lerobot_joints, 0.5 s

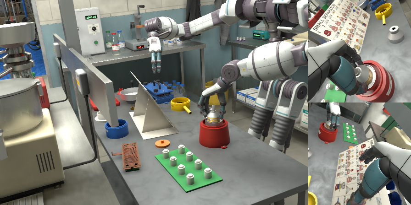R joints 50 66 -34 118 88 -69 -20, 571 -280 302, 0 0 -100, 50 86 0, 119, tips 21 -13 152, 33 129 153, 9 130 154. L joints 87 67 -101 124 70 -37 -5, 505 179 144, 3 3 -100, -43 90 1, 55, tips 21 -20 154, 33 -95 155, 8 -95 155. Torso joints 543. Base. Camera 1266 1348 716, -35 -88 -34, -91 40 -9
{"right_j1.pos": 50.2, "right_j2.pos": 65.9, "right_j3.pos": -33.5, "right_j4.pos": 117.8, "right_j5.pos": 88.1, "right_j6.pos": -69.3, "right_j7.pos": -20.4, "right_grip.pos": 100, "right_thumb_x.pos": 21.0, "right_thumb_y.pos": -13.0, "right_thumb_z.pos": 152.0, "right_index_x.pos": 33.2, "right_index_y.pos": 129.5, "right_index_z.pos": 153.4, "right_middle_x.pos": 9.0, "right_middle_y.pos": 129.8, "right_middle_z.pos": 154.3, "left_j1.pos": 87.0, "left_j2.pos": 66.7, "left_j3.pos": -100.8, "left_j4.pos": 124.3, "left_j5.pos": 70.5, "left_j6.pos": -36.8, "left_j7.pos": -4.6, "left_grip.pos": 46, "left_thumb_x.pos": 21.4, "left_thumb_y.pos": -19.5, "left_thumb_z.pos": 153.9, "left_index_x.pos": 33.5, "left_index_y.pos": -94.6, "left_index_z.pos": 154.8, "left_middle_x.pos": 8.5, "left_middle_y.pos": -94.8, "left_middle_z.pos": 154.7, "t1.pos": 542.5, "forward.pos": 0.0, "left.pos": 0.0, "turn_left.pos": 0.0}

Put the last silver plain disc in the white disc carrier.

{"right_j1.pos": 43.2, "right_j2.pos": 74.7, "right_j3.pos": -31.7, "right_j4.pos": 113.5, "right_j5.pos": 89.1, "right_j6.pos": -59.7, "right_j7.pos": -19.5, "right_grip.pos": 68, "right_thumb_x.pos": 21.3, "right_thumb_y.pos": 9.5, "right_thumb_z.pos": 153.3, "right_index_x.pos": 33.7, "right_index_y.pos": 107.7, "right_index_z.pos": 154.6, "right_middle_x.pos": 8.9, "right_middle_y.pos": 109.2, "right_middle_z.pos": 154.3, "left_j1.pos": 88.3, "left_j2.pos": 67.4, "left_j3.pos": -100.0, "left_j4.pos": 125.4, "left_j5.pos": 72.2, "left_j6.pos": -38.3, "left_j7.pos": -4.9, "left_grip.pos": 50, "left_thumb_x.pos": 21.3, "left_thumb_y.pos": -17.1, "left_thumb_z.pos": 154.0, "left_index_x.pos": 33.6, "left_index_y.pos": -97.0, "left_index_z.pos": 154.8, "left_middle_x.pos": 8.5, "left_middle_y.pos": -97.3, "left_middle_z.pos": 154.8, "t1.pos": 542.7, "forward.pos": -0.1, "left.pos": -0.1, "turn_left.pos": 0.0}
